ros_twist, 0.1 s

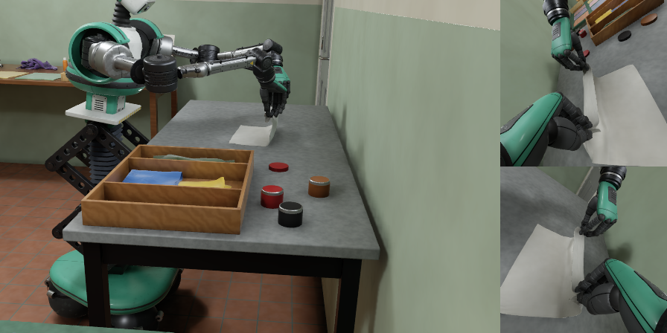R 594 -92 952, 1 0 -100, 38 93 0, 0, tips 14 44 123, 23 54 127, 4 47 124, -13 47 122, -28 49 109. L 601 95 954, 0 -1 -100, -30 95 -1, 0, tips 14 -37 125, 22 -51 126, 3 -51 126, -12 -47 122, -27 -49 109. Base. Camera 685 -1802 1325, -8 95 -32, 99 10 3

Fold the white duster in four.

right_twist: {linear: {x: -0.066, y: 0.023, z: -0.057}, angular: {x: 0.02, y: 0.01, z: -0.09}}
right_gripper: {position: 0.000}
right_thumb: {thumb_x: 0.000, thumb_y: 0.000, thumb_z: 0.000}
right_index: {index_x: 0.000, index_y: 0.000, index_z: 0.000}
right_middle: {middle_x: 0.000, middle_y: 0.000, middle_z: 0.000}
right_ring: {ring_x: 0.000, ring_y: 0.000, ring_z: 0.000}
right_little: {little_x: 0.000, little_y: 0.000, little_z: 0.000}
left_twist: {linear: {x: -0.048, y: 0.022, z: -0.056}, angular: {x: -0.01, y: 0.00, z: -0.05}}
left_gripper: {position: 0.000}
left_thumb: {thumb_x: 0.000, thumb_y: 0.000, thumb_z: 0.000}
left_index: {index_x: 0.000, index_y: 0.000, index_z: 0.000}
left_middle: {middle_x: 0.000, middle_y: 0.000, middle_z: 0.000}
left_ring: {ring_x: 0.000, ring_y: 0.000, ring_z: 0.000}
left_little: {little_x: 0.000, little_y: 0.000, little_z: 0.000}
cmd_vel: {linear: {x: 0.000, y: 0.000}, angular: {z: 0.00}}
